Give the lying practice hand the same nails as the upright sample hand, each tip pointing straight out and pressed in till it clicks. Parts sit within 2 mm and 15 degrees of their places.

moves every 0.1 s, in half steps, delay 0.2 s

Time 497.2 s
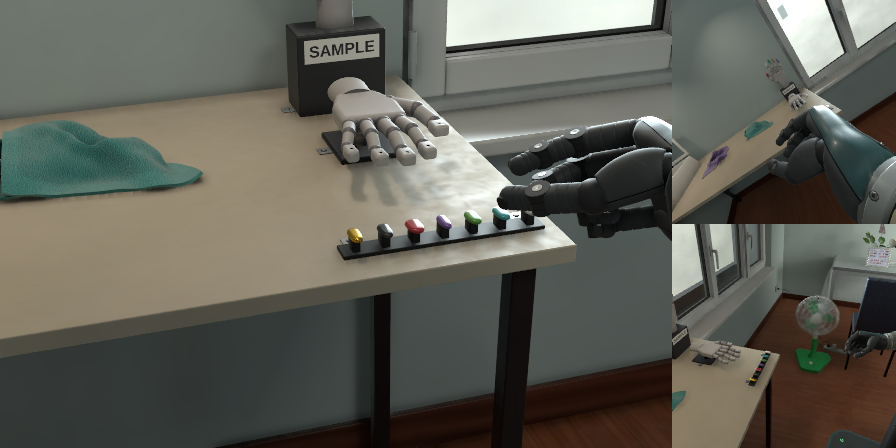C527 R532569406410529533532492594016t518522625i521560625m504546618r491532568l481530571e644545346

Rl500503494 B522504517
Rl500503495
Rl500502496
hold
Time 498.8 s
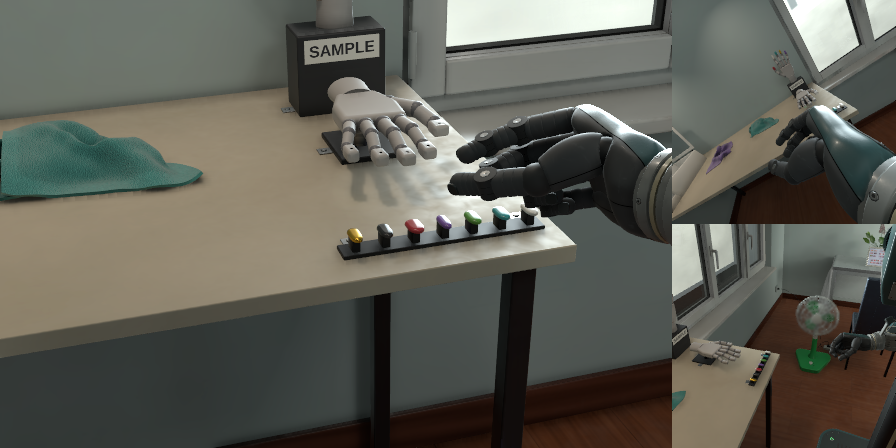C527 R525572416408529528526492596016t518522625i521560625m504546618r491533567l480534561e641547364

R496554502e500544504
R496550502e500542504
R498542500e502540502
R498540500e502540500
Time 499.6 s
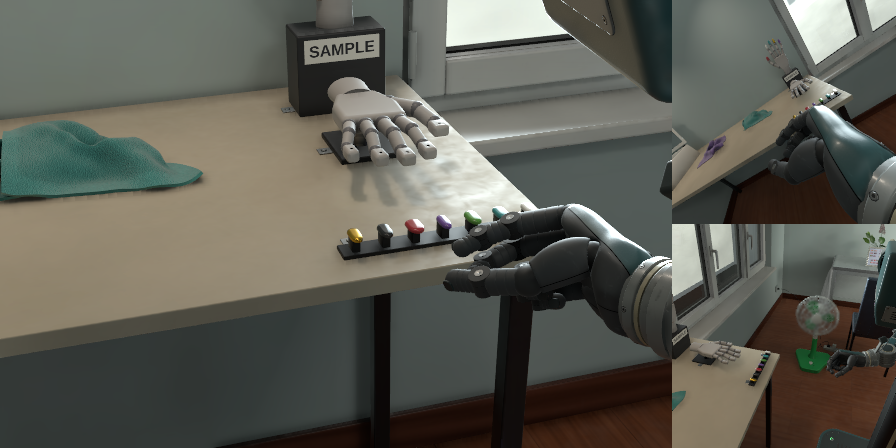C527 R525592416408529528526492596016t518522625i521560625m504546618r491533567l480534561e640565364

R498540500e502540500
R498542500e502540500
R498540500e502540500
R498540500e502540500
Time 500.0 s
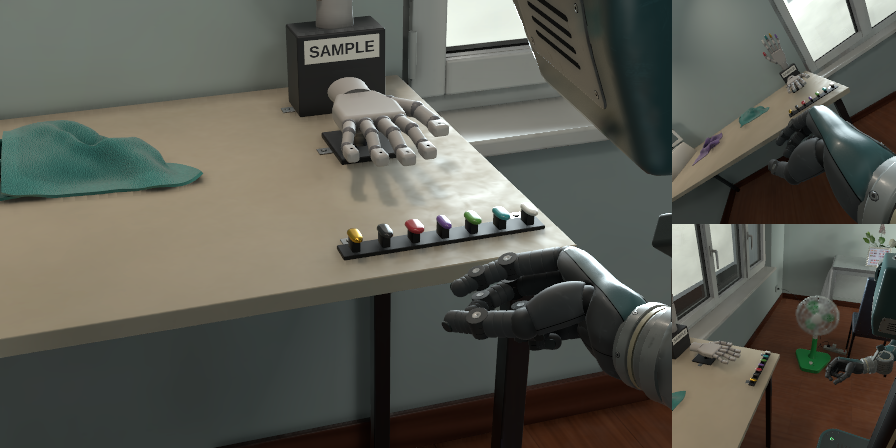C527 R525601416408529528526492596016t518522625i521560625m504546618r491533567l480534561e640574364

R498544500e502540502
R498542502e502540502
R498540502e502540500
R498540500e502540500
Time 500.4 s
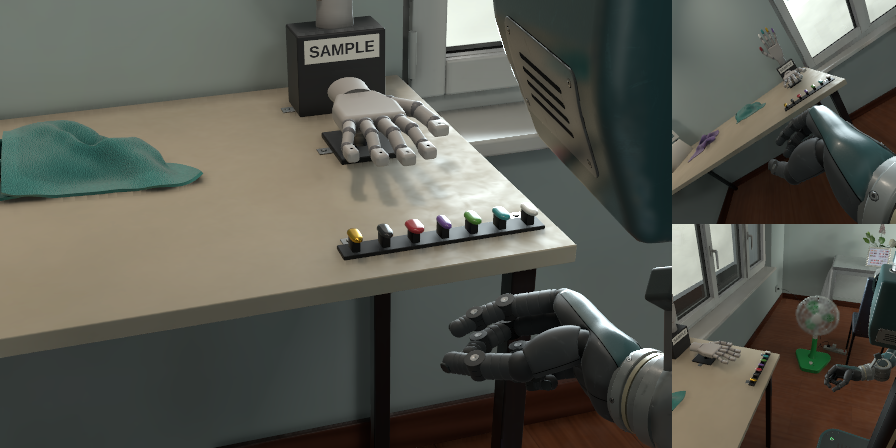C527 R525610416408529528526492596016t518522625i521560625m504546618r491533567l480534561e640583364

R498540500e502540500
R498540500e502540500
R498536500e502538498
R498526500e504534498
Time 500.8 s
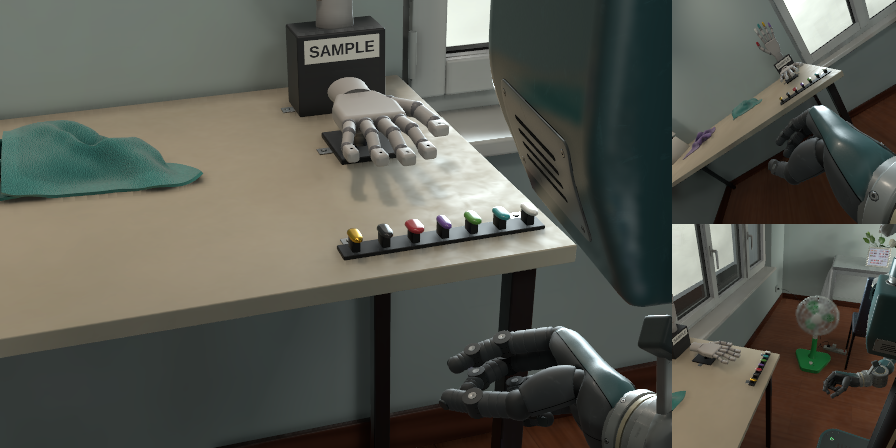C527 R525619416408529528526492596016t518522625i521560625m504546618r491533567l480534561e640592364

R498514502e502522498
hold
hold
hold
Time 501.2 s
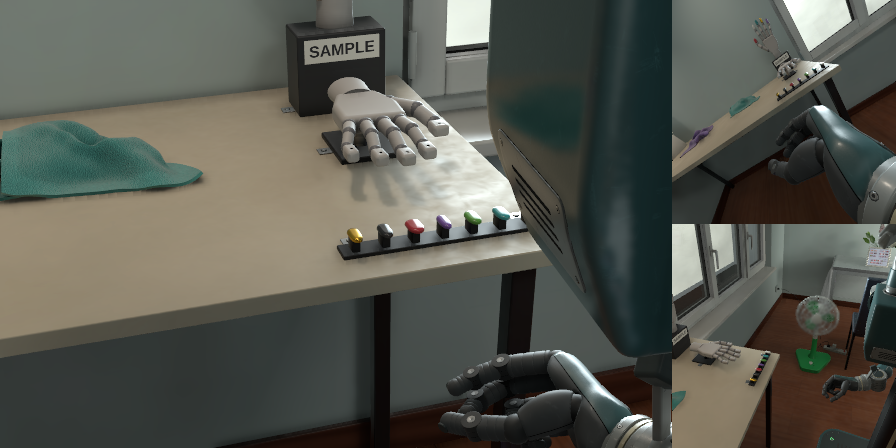C527 R525623416408529528526492596016t518522625i521560625m504546618r491533567l480534561e641599364

hold
R494500504502498500500
R486496507506494502500
R481492511510488501500
R477490513514484501500
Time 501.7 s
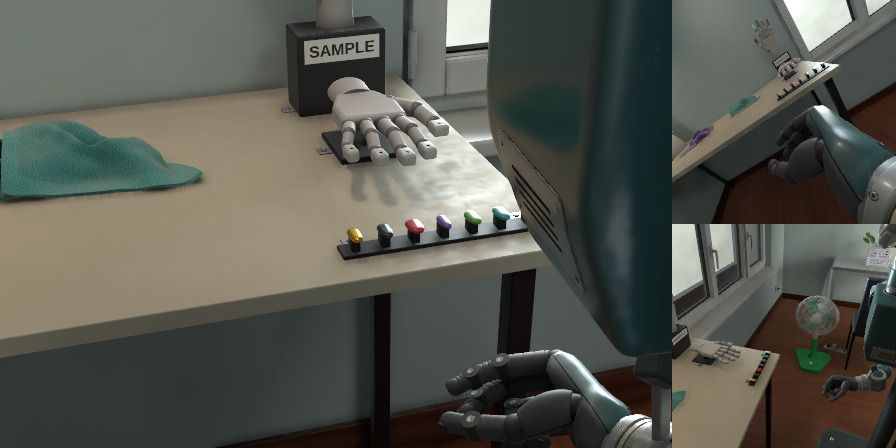C527 R525623416408529527526492596016t518522625i521560625m504546618r491533567l480534561e640599364

R471486517516482501500
R465484518520480501500
R463480518524476499500
R461480520528472499500
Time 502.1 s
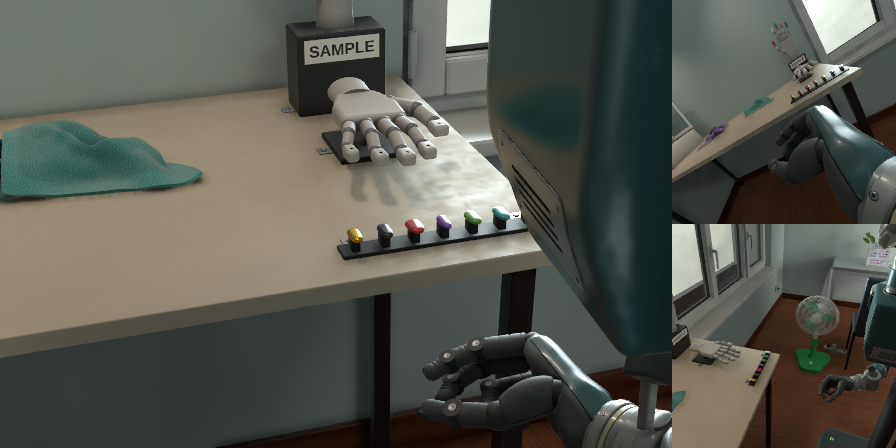C527 R520620419405525520516482597016t518522625i521560625m504546618r491533567l480534561e640602370

R459480520530468496500e496520580
R459482520532466494500
R461484520534466492500
R463488520538466490500
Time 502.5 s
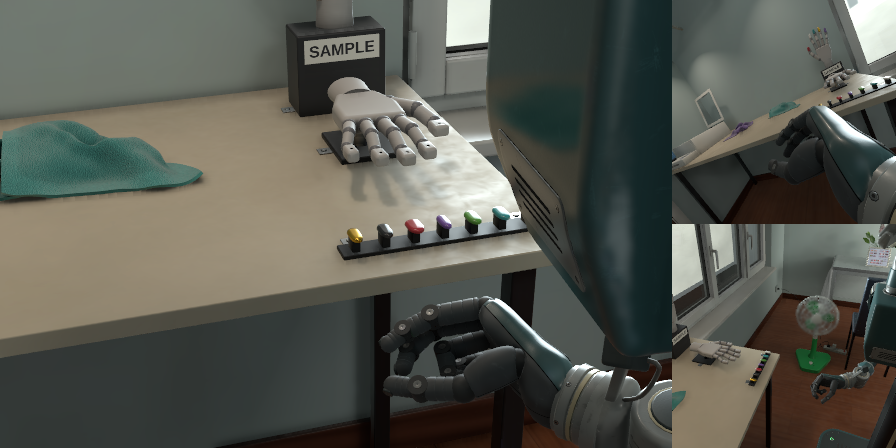C527 R511616423403524505496463593016t518522625i521560625m504546618r491533567l480534561e638607383

R465492520539464486500
R471496525541464482500
R475500529543466478500
R482504535545468476500
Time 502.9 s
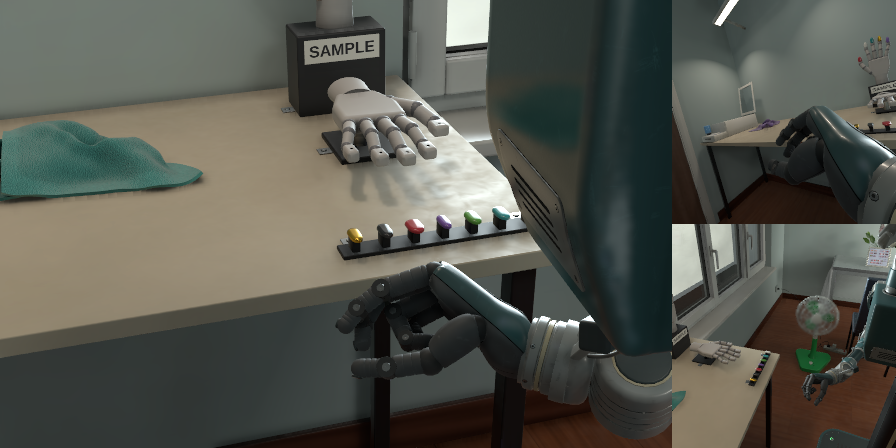C527 R503613426406532488470441575016t518522625i521560625m504546618r491533567l480534561e636609402

R488506543545470474500
R495508550545472470500e491460603
R499506556544476468500e491456595
R503504566544480466500
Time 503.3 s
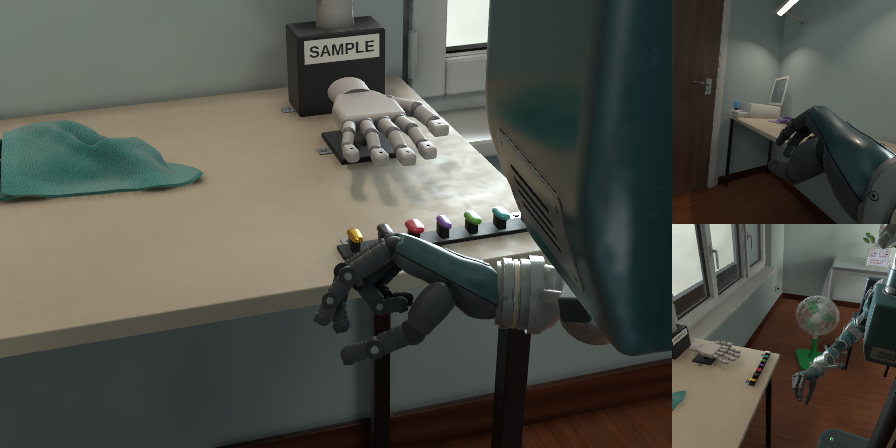C527 R500614434418554480443429542016t518522625i521560625m504546618r491533567l480534561e633605424

R510502574544484466500
R516498579544486466500e494438578
R520492583542490466500e496432574
R522484585538494466500e495434564
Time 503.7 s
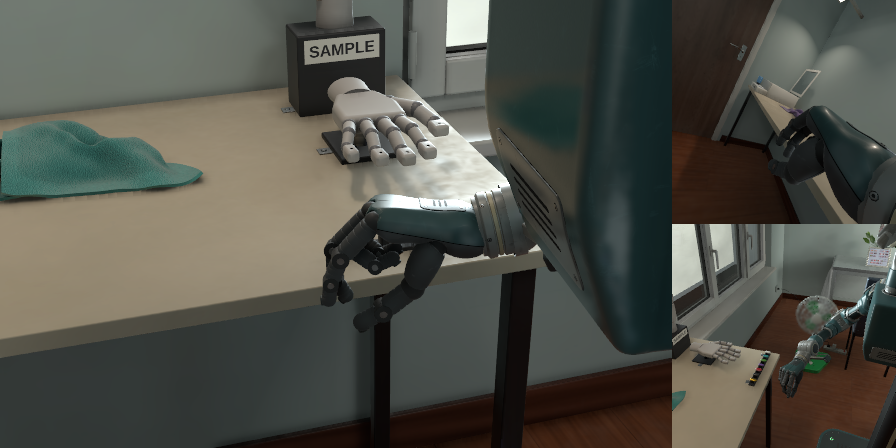C527 R501616449437578491422438509016t518522625i521560625m504546618r491533567l480534561e631595443

R524478585536498468500e497438554
R526474583535500470500e498438546
R528468577533502472500e498440540
R528466571529504475500e498444534
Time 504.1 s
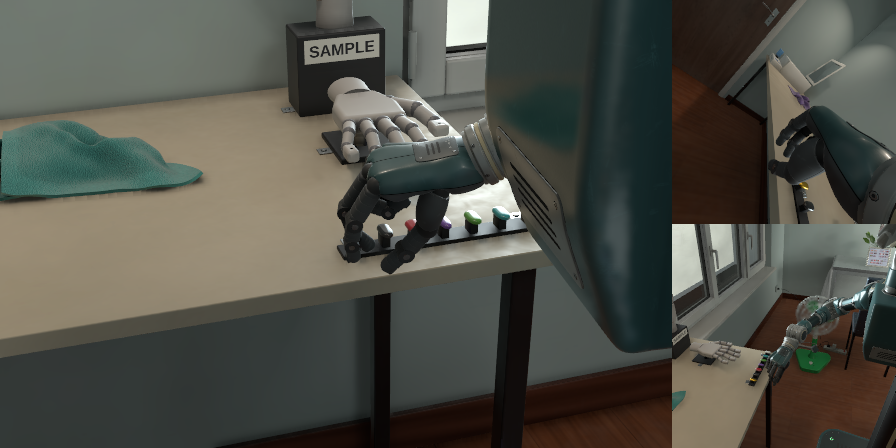C527 R507614468459590513409460489016t518522625i521560625m504546618r491533567l480534561e630581457

R525466563525504479500e499452526
R523466555521504481500e497456522
R520468545519504485500e499464516
R516474535515504487500e501470512
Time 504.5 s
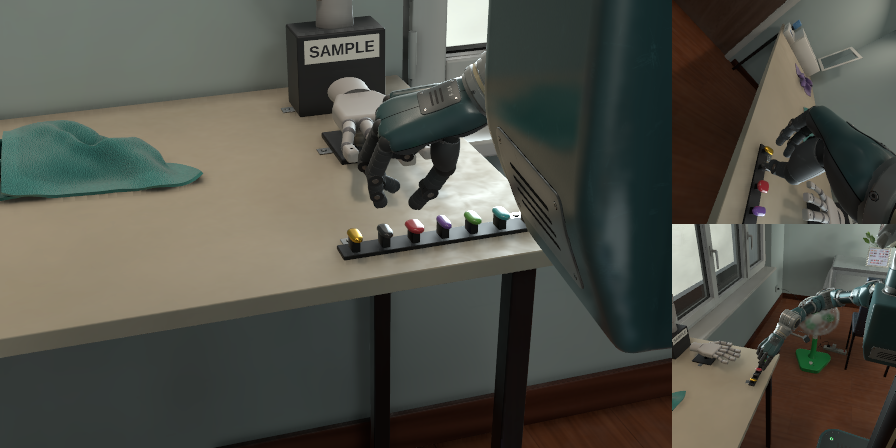C527 R514607485476591534403481484016t518522625i521560625m504546618r491533567l480534561e629569465

R511480525512504491500e502478508
R507486516508502494500
hold
hold
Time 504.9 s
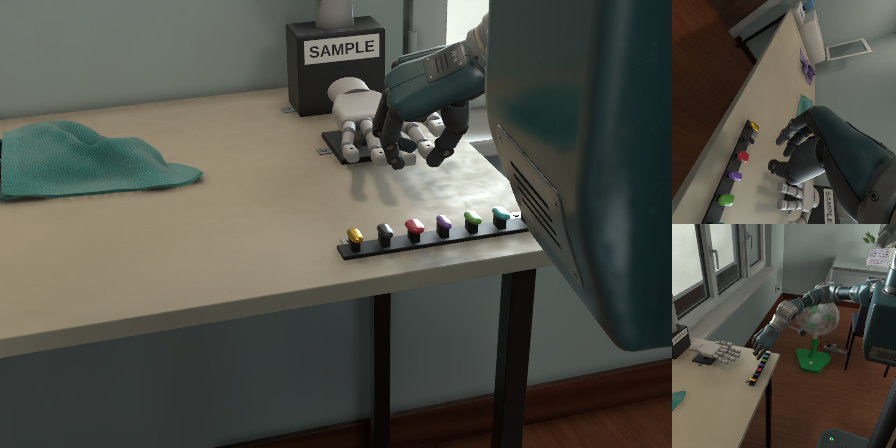C527 R518601494486588545401492486016t518522625i521560625m504546618r491533567l480534561e629563468

hold
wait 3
R498498494
hold
hold
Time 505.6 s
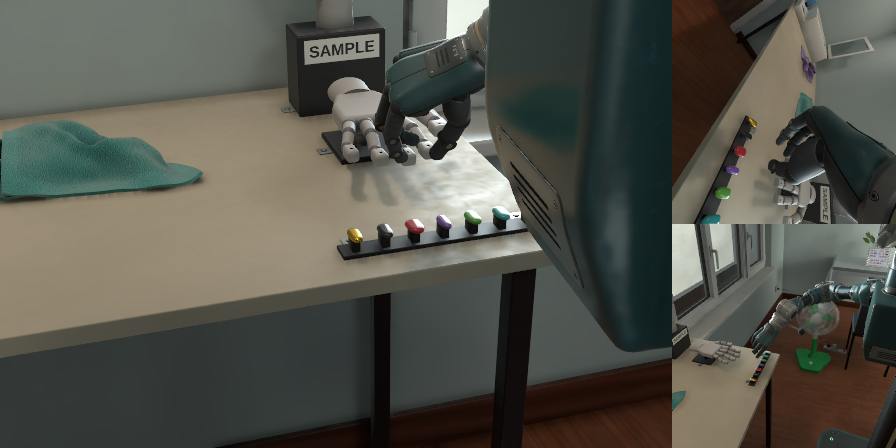C527 R519600495487588546401493486016t518522625i521560625m504546618r491533567l480534561e629562468

hold
R500520498
R500542498
R500554498
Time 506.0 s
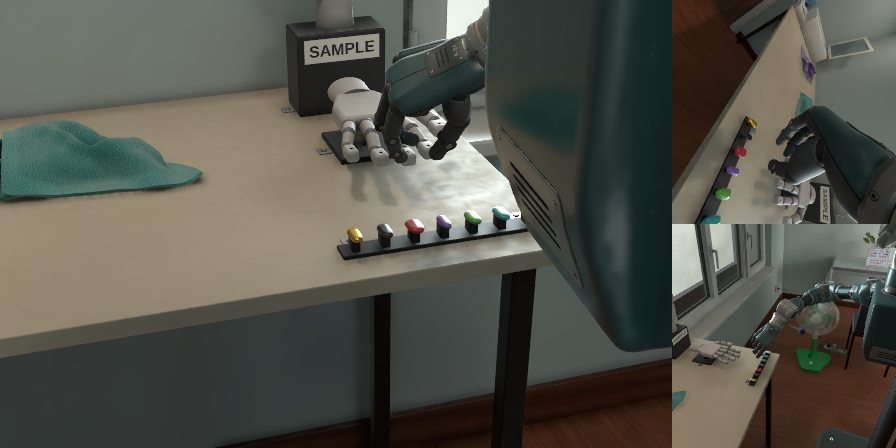C527 R519600495487588546401493486016t518522625i521560625m504546618r491533567l480534561e629562468

R500552498500502500500
R500544496
R500534496
R498518498
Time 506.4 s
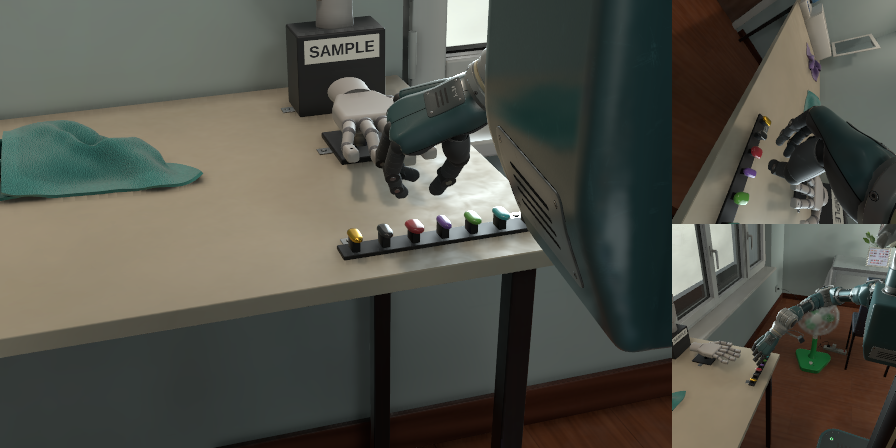C527 R519612495488588546401493487016t518522625i521560625m504546618r491533567l480534561e629567466

R498506498
hold
hold
R498514498
R498530498
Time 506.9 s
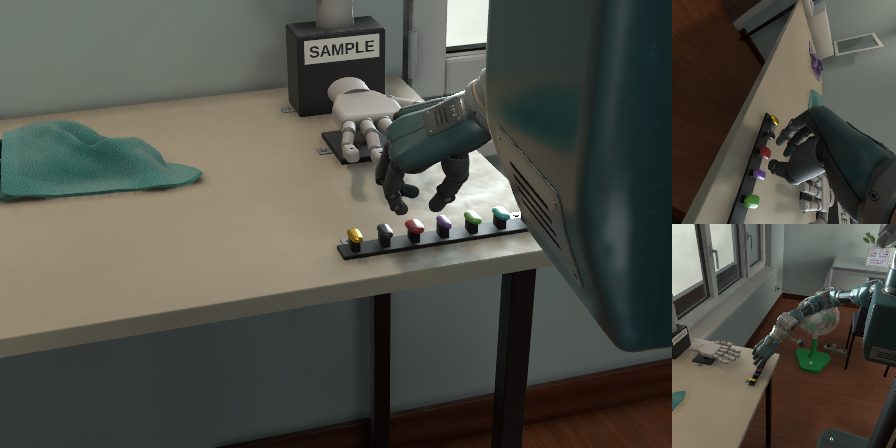C527 R519615495488588546401493487016t518522625i521560625m504546618r491533567l480534561e629570465

R496534498
R498524498
R498512498
hold
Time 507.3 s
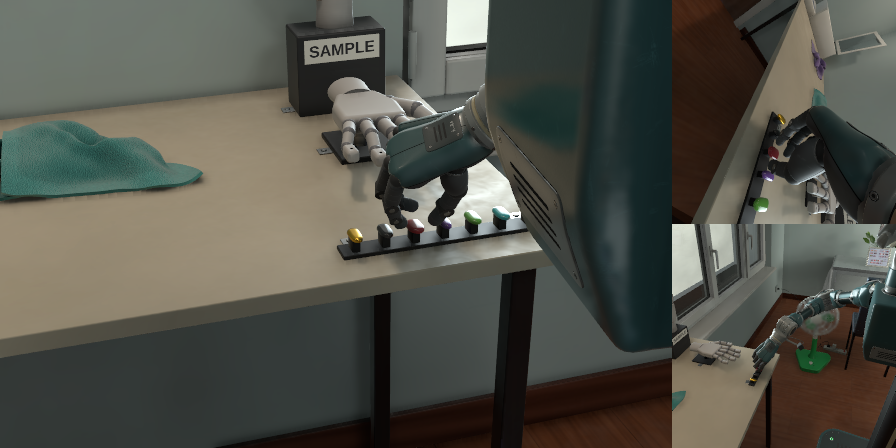C527 R519620495488588546401493487016t518522625i521560625m504546618r491533567l480534561e628572464

hold
hold
hold
R498500498
hold
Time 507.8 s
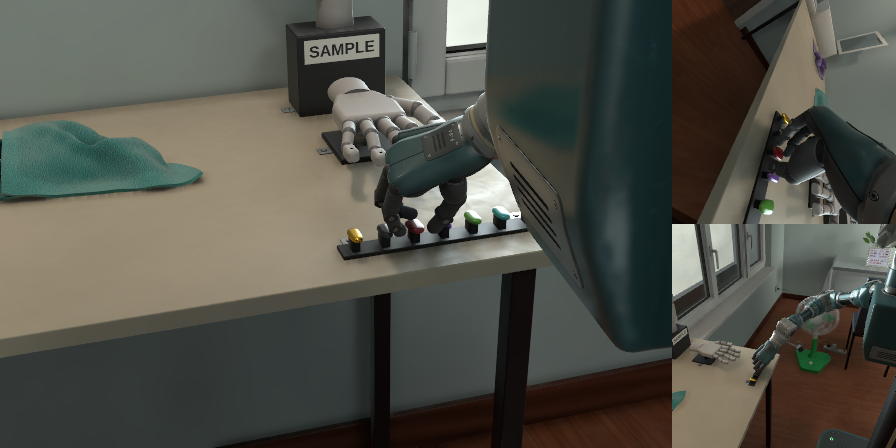C527 R519622495488588546401493487016t518522625i521560625m504546618r491533567l480534561e628573463

hold
hold
Rt500505500i500496500
hold
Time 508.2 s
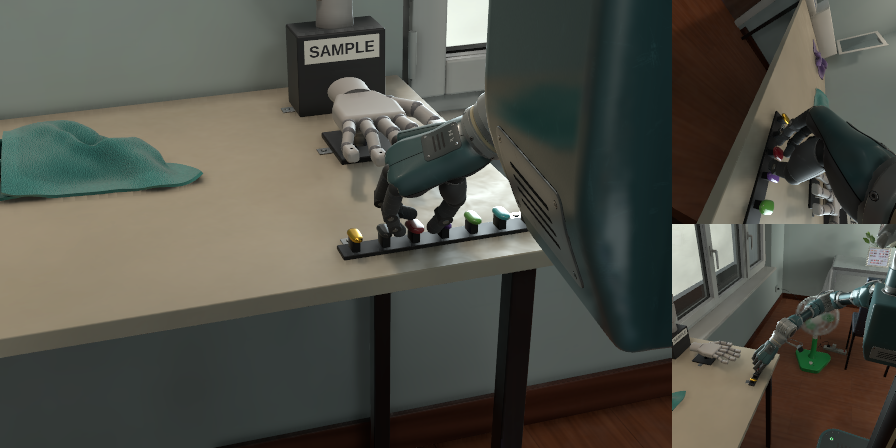C527 R519622495488588546401493487016t518522625i521560625m504546618r491533567l480534561e628573463

hold
hold
Rt500503499i500498499
Rt500504499i500497499
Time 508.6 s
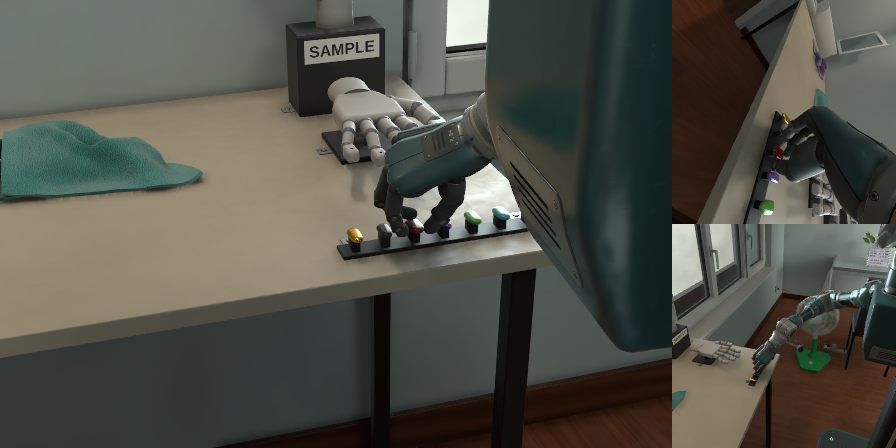C527 R519622495488588546401493487011t518526625i521557626m504546618r491533567l480534561e628573463

Rt500504498i500496499
Rt500504498
Rt500504498i500495499
Rt500504500i499495499
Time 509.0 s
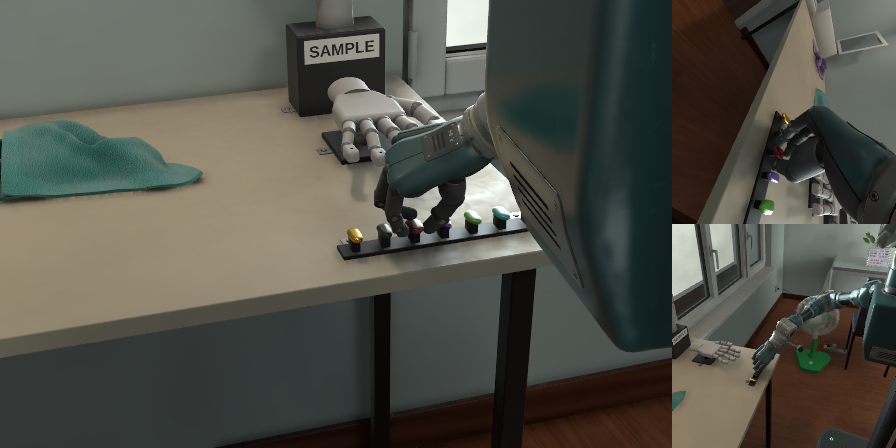C527 R519622495488588546401493487009t517527624i521556626m504546618r491533567l480534561e628573463

hold
hold
R500498498
R502496496
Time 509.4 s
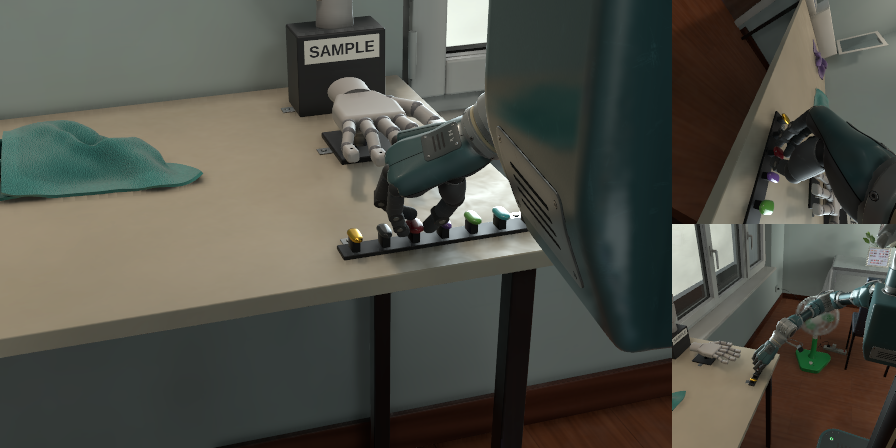C527 R519622495488588546401493487009t517527624i521556626m504546618r491533567l480534561e628573463

R502490496
R500486498
R498480498
R498472500
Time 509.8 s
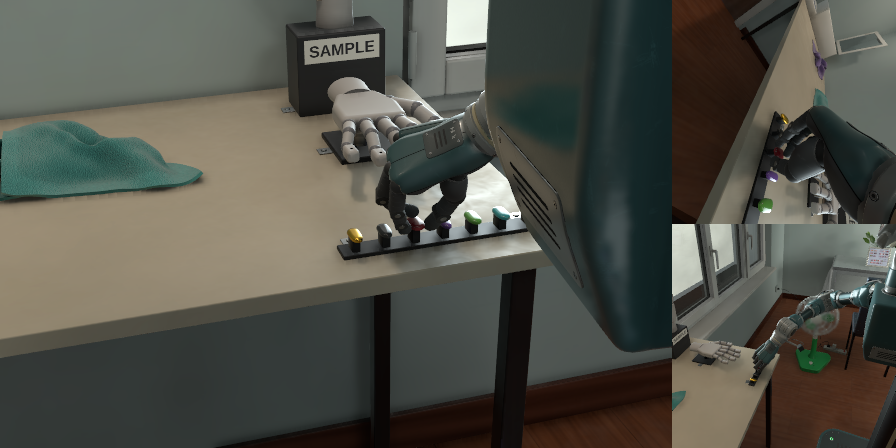C527 R519620495488588546401493487009t517527624i521556626m504546618r491533567l480534561e628572463

R501460516496500500500
R506452536492500500500
R511454562486500499500
R516460581484500499500
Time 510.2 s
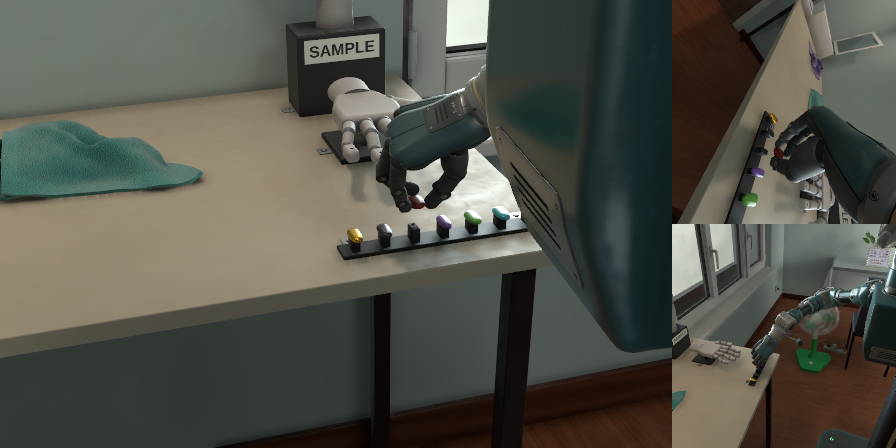C527 R519614497488589544401493487009t517527624i521555626m504546618r491533567l480534561e629569465

R519468593484500501500
R521476595484500501500
R519484593484500501500
R519492589486500499500
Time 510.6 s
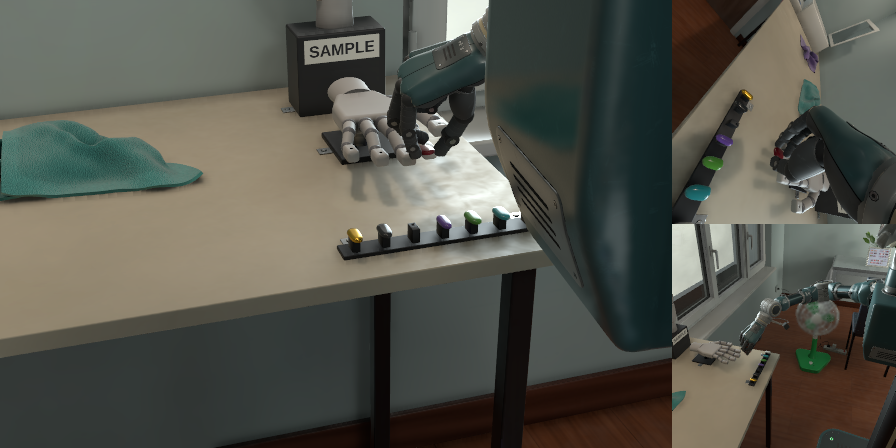C527 R523606515488593534401491488009t517527624i521555626m504546618r491533567l480534561e627560470

R516496579488500499500
R516498571488500501500
R513500559490500501500
R511502550492500498500
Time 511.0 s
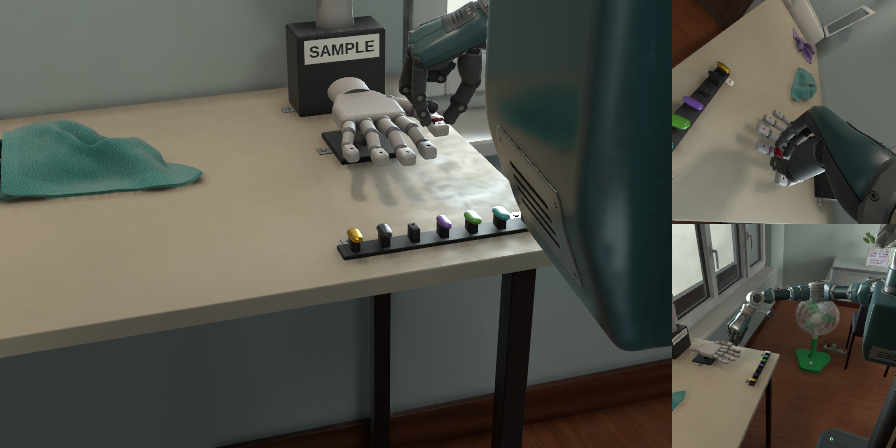C527 R527604534488596524401490489009t517527624i521555626m504546618r491533567l480534561e618559473

R508504534
R503508520496502500500
R502506508498502500500
hold
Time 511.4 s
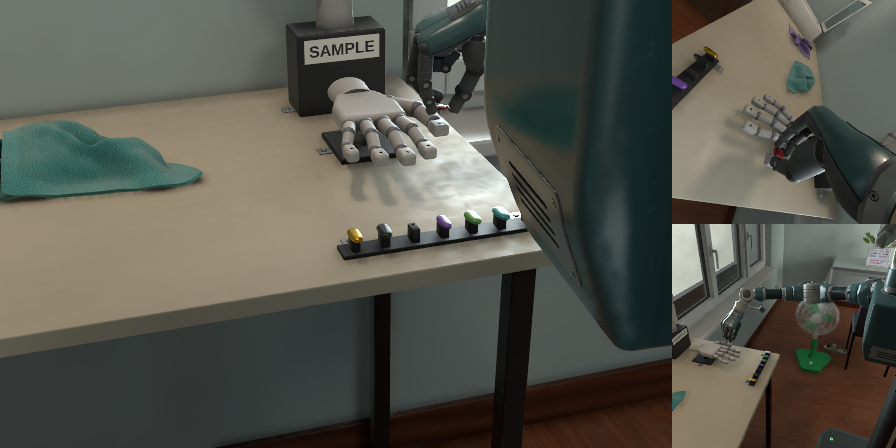C527 R530605544488598518401489489009t517527624i521555626m504546618r491533567l480534561e609558476

hold
R498498498
hold
hold
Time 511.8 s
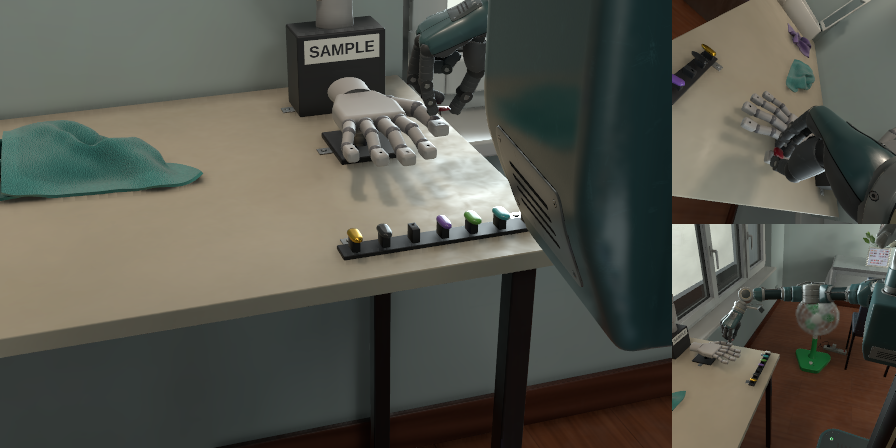C527 R530606545488598518401489490009t517527624i521555626m504546618r491533567l480534561e607558476

R498504500498506502500
R496508502496512504500
R496512502496512504500e498502500
R498510500498508502500
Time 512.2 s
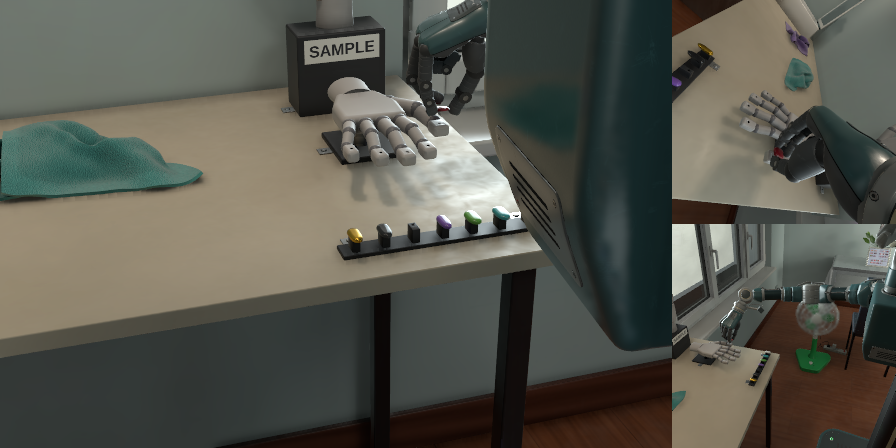C527 R530606546487598517401488493009t517527624i521555626m504546618r491533567l480534561e607559476

R500508496
R500508494
R500506494
R500504496
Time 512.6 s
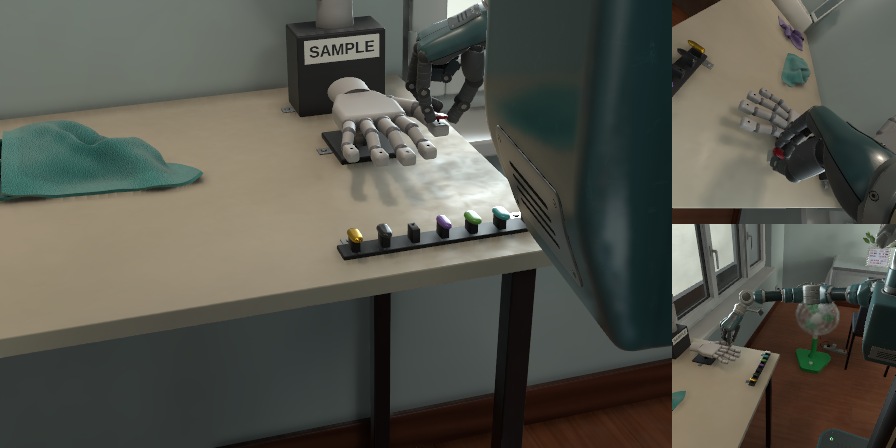C527 R530609546486598516401487498009t517527624i521555626m504546618r491533567l480534561e607559476

hold
Rt501500500i501500499m501500501
Rt502499500i501503499m501501502
Rt503499500i502505499m502502503
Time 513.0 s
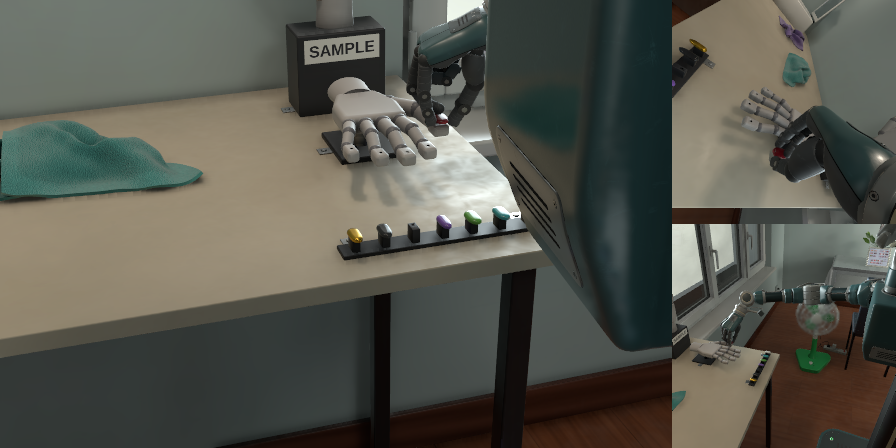C527 R530610545486598516401487498008t517527624i521555626m504545617r491533567l480534561e608560475

Ri501502499m501503503
Rt500501500i500499500m500504503
R500502496t499501500i499497501m498505503
R500504496t498501500m498505502
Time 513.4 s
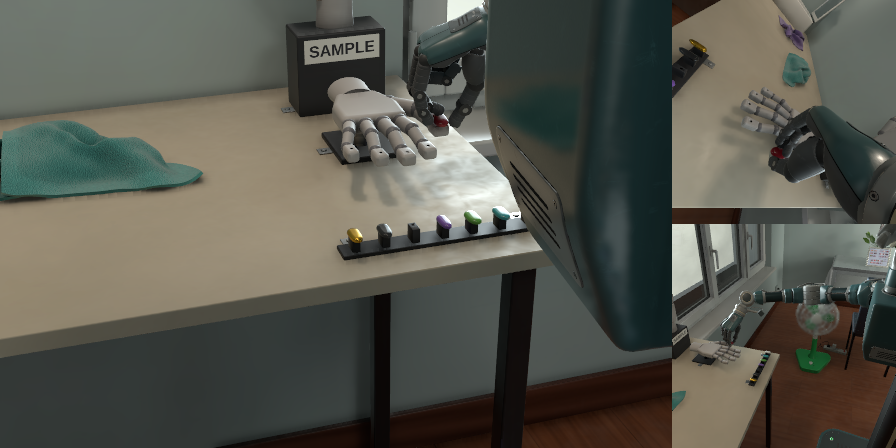C527 R530609545486598516401487498011t520526625i522559625m506546618r491533567l480534561e608560475

Ri499498500m498505502
Rm497505502
R498504498i499498499m498505502
Ri499497499m500505503
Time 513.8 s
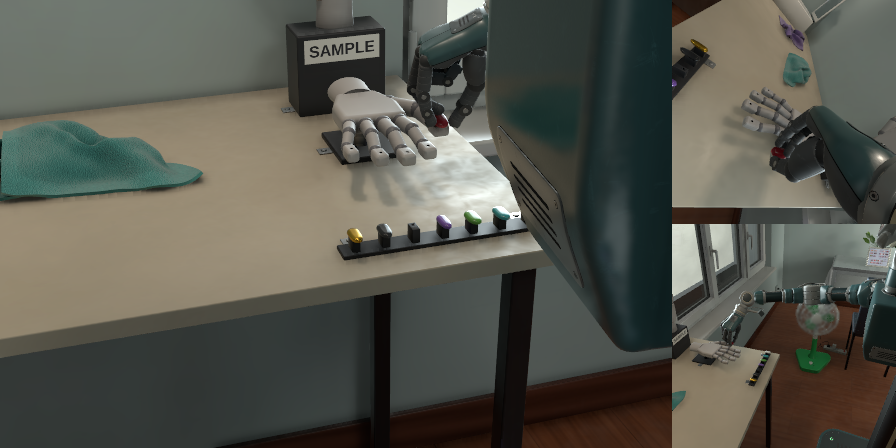C527 R530610545486598516401487498009t518527625i521556626m504547618r491533567l480534561e608560475

R498506498m501503504
Ri500497499m502502504
Rm502501505
R500510498t500501499i501498500
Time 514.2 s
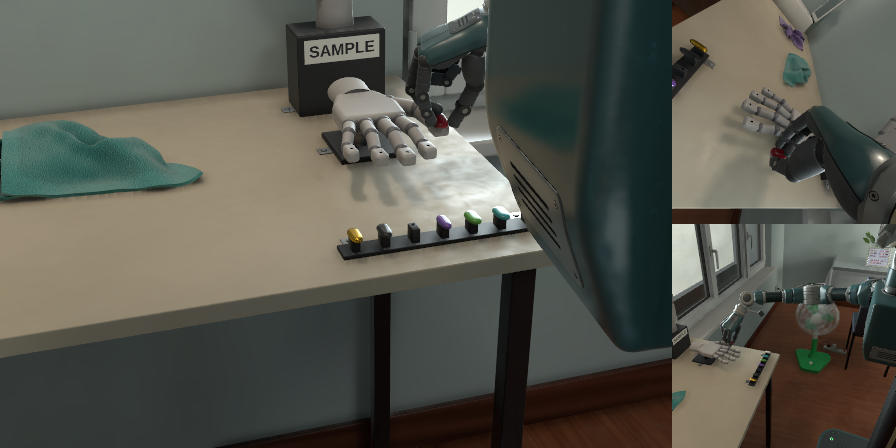C527 R530610545486598516401486498009t518527625i520555625m504547617r491533567l480534561e608560475

R500512498t500502499i502500501
Ri502501501m499505504
Rt499503500i501503501m498508504
hold
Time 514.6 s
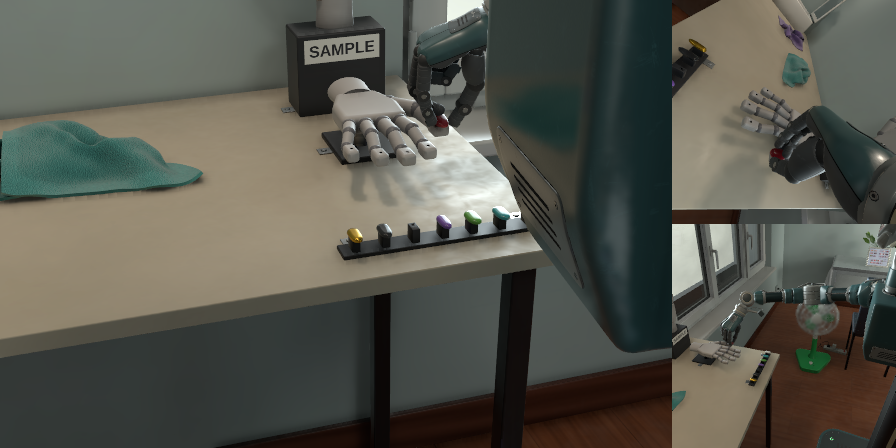C527 R530609545486598517401486498009t518526624i522554626m505544618r491533567l480534561e607560475

hold
R500508498
R500504498
R498502498498500498500
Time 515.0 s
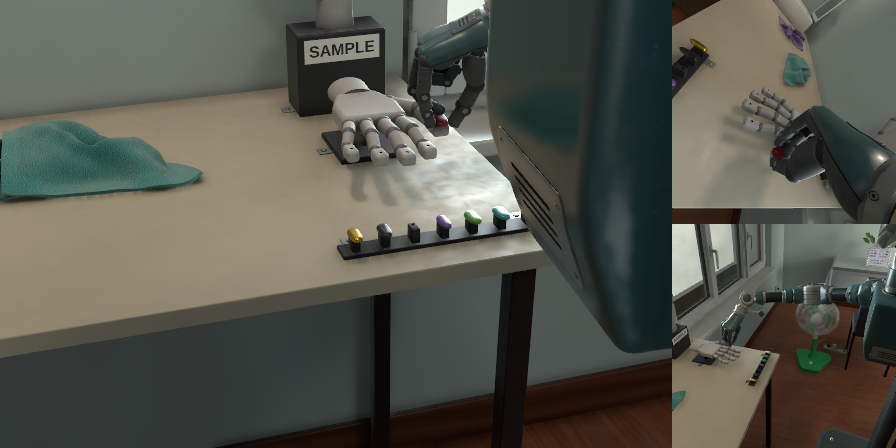C527 R530610545486598516401486498009t517527625i523557626m504545617r491533567l480534561e607560475

R498500498496500498500
R498500498492500498500t501499500i498498499m501501500
R498500496492500498500t502498500
R498500496t501499500
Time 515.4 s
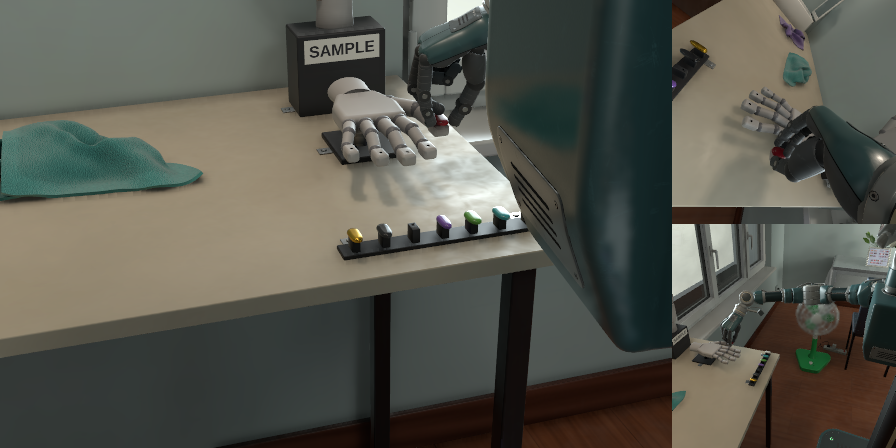C527 R530609545487598514401487498009t517528624i522557626m504546618r491533567l480534561e607560476

Ri499498498
R500498496498500500500i500499499m500501501
Rm499501502
R498500498i501501501m498501502
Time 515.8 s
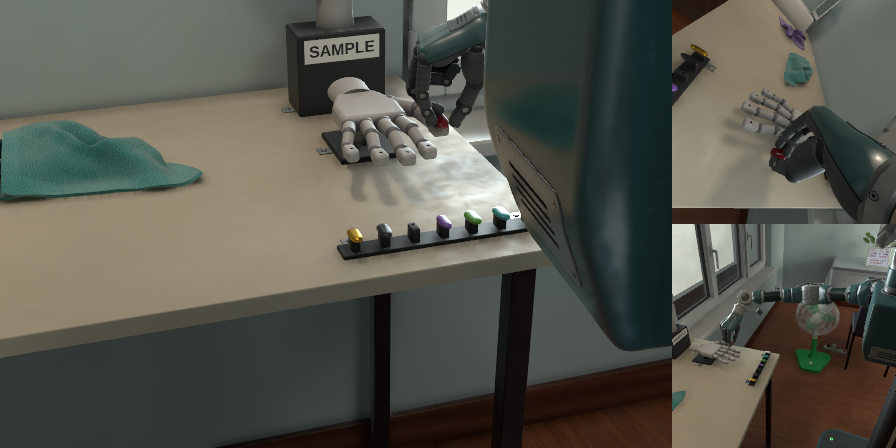C527 R530610545488599511401488499009t518526625i520555625m505546617r491533567l480534561e605559476

Rm498501502
hold
Rm500502502
Rm501503502
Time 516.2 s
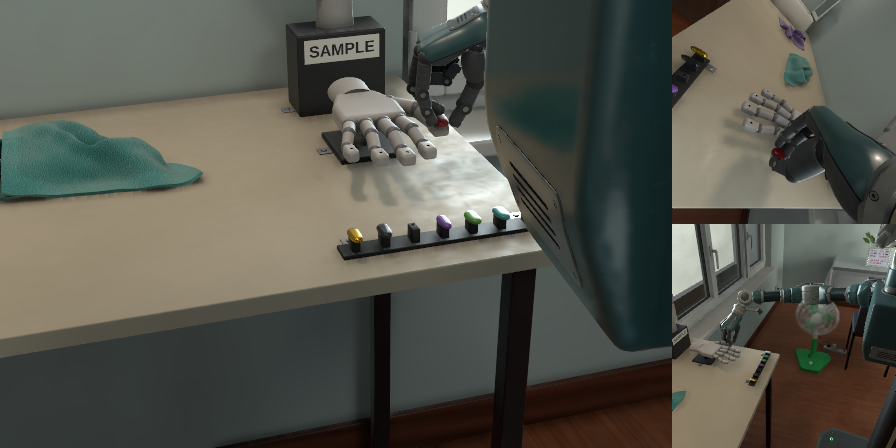C527 R530609545487599511401488499009t518526625i521556625m504545618r491533567l480534561e605559476

hold
Rm502504502
Rm502504501
hold
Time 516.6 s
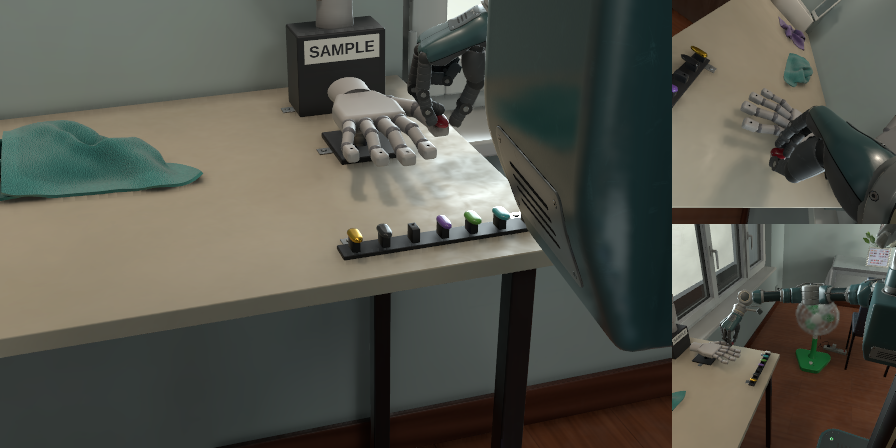C527 R530609545487599511401488499009t518526625i521556625m505546618r491533567l480534561e605559476

Rm500503501
Rm498501501
Rm498500501
Rm499498501
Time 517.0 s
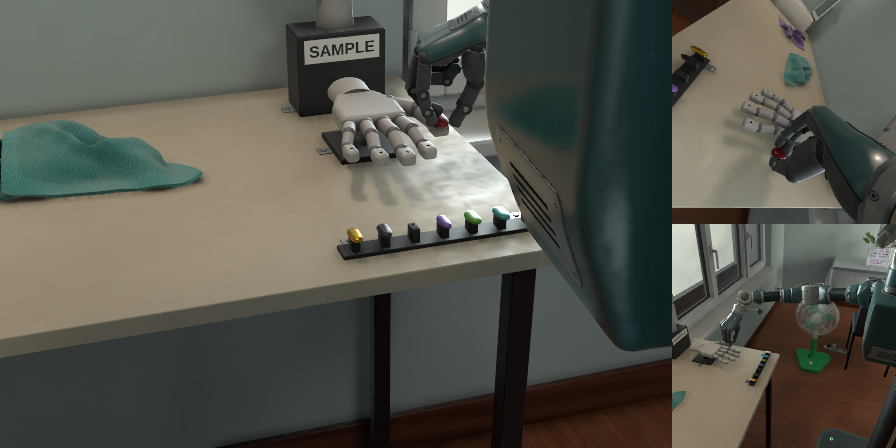C527 R530609545487599511401488499010t518527625i521556625m506548618r491533567l480534561e605559476

Rm499497502
hold
Rt499501500
Rt499502500m500504502
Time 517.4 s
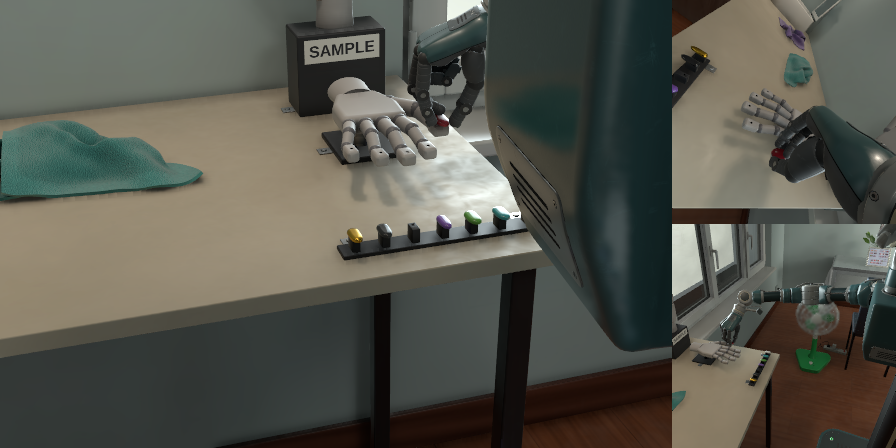C527 R530609545487599511401488499008t518526625i521556625m504544618r491533567l480534561e605559476

R498504498m500507502
Rm501511501
R496502498m502512502
R496502500m503511502
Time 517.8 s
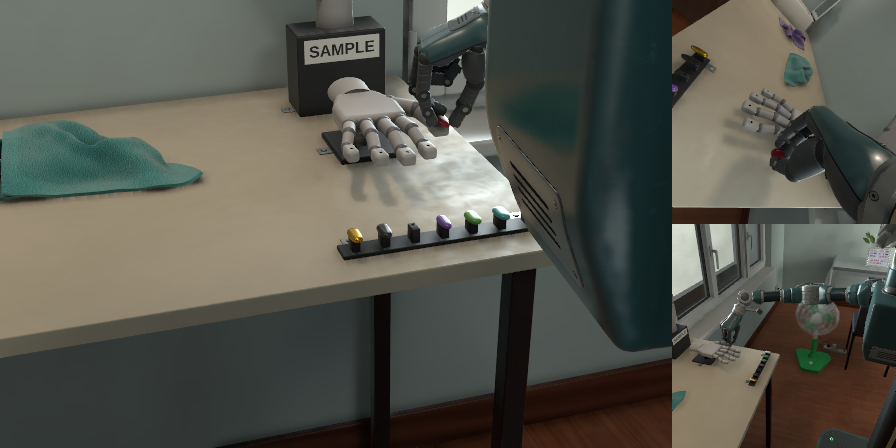C527 R530610545488599511401488499008t518527625i521556625m505544617r491533567l480534561e605559476

Rt500499500m502506504
Rt500498500i499499500m499499505
R498502498t500496500i499497499m498488500
Rm498488500
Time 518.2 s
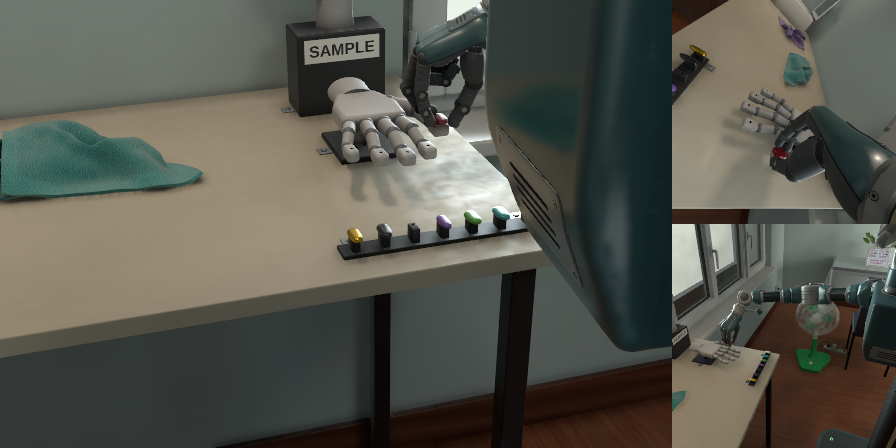C527 R530610546487599511401488499014t517527625i521557626m507555620r491533567l480534561e604559476

Ri500500499m500485495
Rt500500501i500501501m503482490
R506504500t500503501m504483487
Rt501505500m503487489
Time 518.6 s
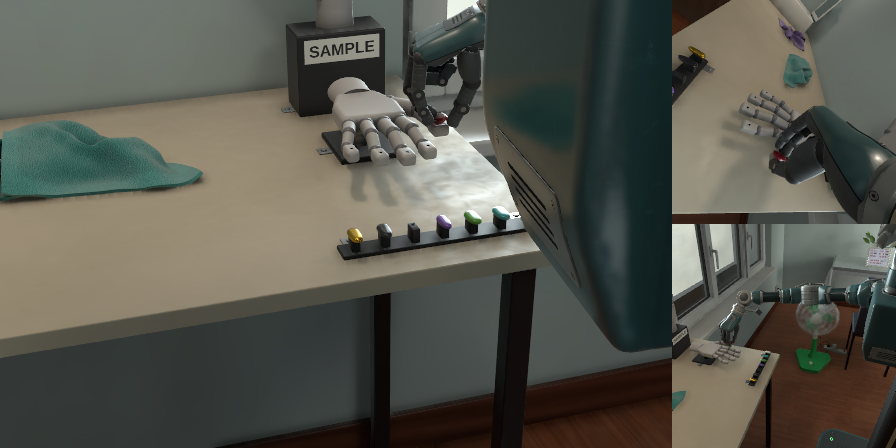C527 R528609545487599511401487498013t517523625i521554625m504548623r491533567l480534561e604559476

Rt501509498m502493491
Rt500513496m501498494
Rt499512496m500505498
Rt498506497i501499498m500510504
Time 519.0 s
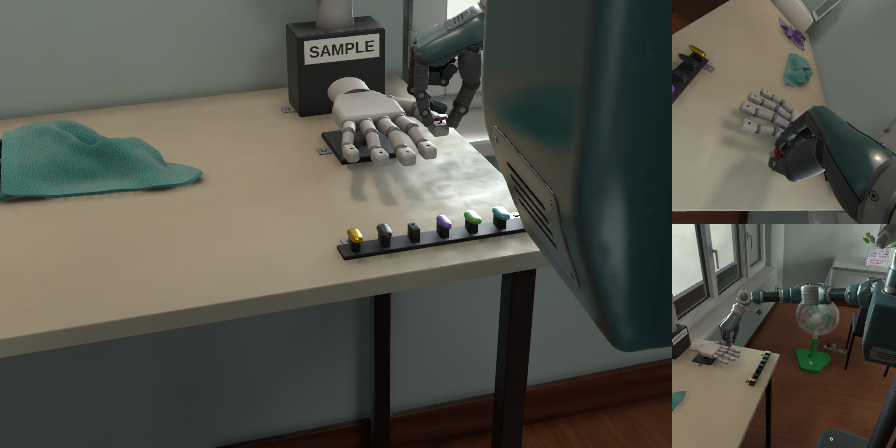C527 R529610546487599511401487498007t519526625i521555626m505539615r491533567l480534561e604559476

Rt498499500i501499498m502515510
Rt498492502i501498498m499515511
Rt500493502i500494497m497513510
R498502496t502495502i499491497m497510508
